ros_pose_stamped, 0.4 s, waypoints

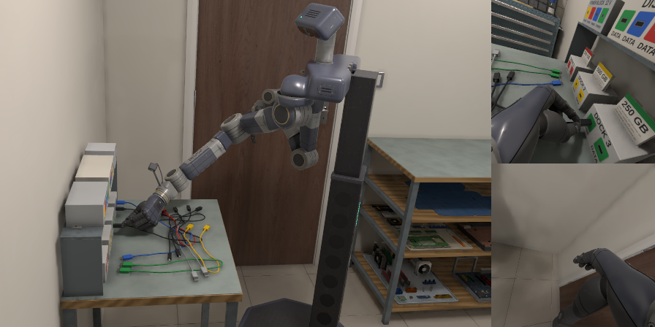R 388 -280 134, 0 0 -100, 100 0 0, 96, tips 15 -12 123, 21 106 124, 4 106 125, -13 107 122, -28 104 102. L 532 485 38, 70 46 -54, 54 -84 -1, 0, tips 13 -40 124, 17 -53 126, 6 -45 63, -10 -42 56, -22 -42 52. Base. Camera -224 1760 834, 26 -90 -36, -95 -30 8
right_pose: {position: {x: 0.3878, y: -0.2803, z: 0.1340}, orientation: {x: 0.707, y: 0.707, z: 0.002, w: 0.000}}
right_gripper: {position: 0.0960}
right_thumb: {thumb_x: 0.0149, thumb_y: -0.0120, thumb_z: 0.1231}
right_index: {index_x: 0.0211, index_y: 0.1057, index_z: 0.1242}
right_middle: {middle_x: 0.0040, middle_y: 0.1063, middle_z: 0.1253}
right_ring: {ring_x: -0.0125, ring_y: 0.1067, ring_z: 0.1216}
right_little: {little_x: -0.0282, little_y: 0.1044, little_z: 0.1022}
left_pose: {position: {x: 0.5316, y: 0.4850, z: 0.0385}, orientation: {x: -0.842, y: -0.248, z: -0.459, w: 0.139}}
left_gripper: {position: 0.0000}
left_thumb: {thumb_x: 0.0131, thumb_y: -0.0397, thumb_z: 0.1242}
left_index: {index_x: 0.0166, index_y: -0.0533, index_z: 0.1261}
left_middle: {middle_x: 0.0065, middle_y: -0.0446, middle_z: 0.0634}
left_ring: {ring_x: -0.0098, ring_y: -0.0424, ring_z: 0.0565}
left_little: {little_x: -0.0220, little_y: -0.0420, little_z: 0.0515}
base: {forward: 0.0000, left: 0.0000, turn_left: 0.000}

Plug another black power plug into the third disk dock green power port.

right_pose: {position: {x: 0.3908, y: -0.2789, z: 0.1332}, orientation: {x: 0.707, y: 0.707, z: 0.001, w: -0.001}}
left_pose: {position: {x: 0.5101, y: 0.4765, z: 0.0534}, orientation: {x: -0.843, y: -0.243, z: -0.461, w: 0.132}}
left_gripper: {position: 0.0101}
left_thumb: {thumb_x: 0.0155, thumb_y: -0.0281, thumb_z: 0.1241}
left_index: {index_x: 0.0153, index_y: -0.0663, index_z: 0.1248}
left_middle: {middle_x: 0.0065, middle_y: -0.0435, middle_z: 0.0712}
left_ring: {ring_x: -0.0098, ring_y: -0.0401, ring_z: 0.0650}
left_little: {little_x: -0.0210, little_y: -0.0391, little_z: 0.0587}
base: {forward: 0.0006, left: 0.0002, turn_left: -0.001}
